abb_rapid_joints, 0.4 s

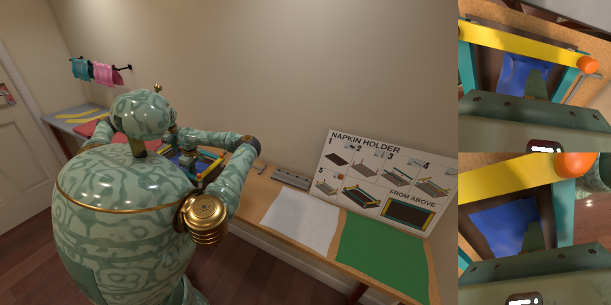R joints 113 -3 -97 94 125 -99 36, 430 90 32, 0 0 -100, -100 -1 0, 0. L joints 99 58 -75 116 128 -120 10, 502 265 68, 6 0 -100, 100 2 6, 0. Torso joints 173. Base. Camera -130 -466 687, 70 43 -57, 52 -85 0
T_ROB_R: MoveAbsJ [112.6,-2.6,-97.0,94.4,125.4,-98.6,36.0], vmax, fine, tool0;
T_ROB_R: g_MoveTo 0.0;
T_ROB_L: MoveAbsJ [99.2,57.7,-75.5,115.9,128.0,-120.0,9.6], vmax, fine, tool0;
T_ROB_L: g_MoveTo 0.0;
Set_torso [173.1];
Set_base [0.0,0.0,0.0];

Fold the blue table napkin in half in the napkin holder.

T_ROB_R: MoveAbsJ [112.3,-2.6,-97.1,94.3,125.3,-98.6,35.8], vmax, fine, tool0;
T_ROB_L: MoveAbsJ [98.6,61.1,-77.2,123.1,129.9,-119.4,13.4], vmax, fine, tool0;
T_ROB_L: g_MoveTo 0.3;
